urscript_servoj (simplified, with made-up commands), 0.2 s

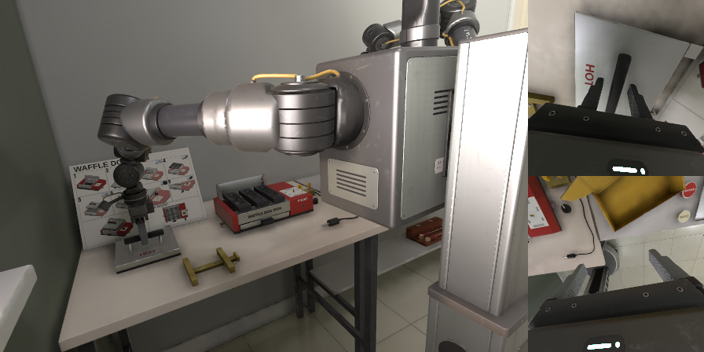R joints -39 137 52 117 -75 31 156, 450 -337 312, 0 0 -100, 0 -100 0, 110. L joints 94 40 -122 57 -66 18 16, 606 489 55, 0 0 -100, 100 -7 0, 44. Torso joints 723. Base. Camera -311 540 452, 85 -45 -27, -49 -87 -9
right: servoj([-0.6823, 2.3847, 0.9144, 2.0457, -1.3040, 0.5452, 2.7233])
right: rq_move(0)
left: servoj([1.6464, 0.7005, -2.1320, 0.9966, -1.1570, 0.3216, 0.2782])
left: rq_move(154)
set_torso([0.723])
set_base([0.000, 0.000, 0.0000])

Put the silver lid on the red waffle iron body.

left: servoj([1.6448, 0.6996, -2.1307, 0.9939, -1.1592, 0.3219, 0.2846])
left: rq_move(246)
set_base([0.000, 0.000, 0.0003])
